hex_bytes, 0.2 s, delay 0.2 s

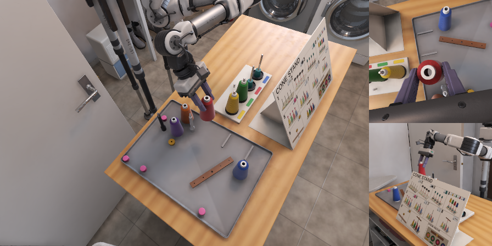R 10 580 410, 41 86 -29, -57 0 -82, 41. Base. Camera 820, -9 86 50, 99 11 0

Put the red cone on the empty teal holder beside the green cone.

8795C37B0800800800B84800800800
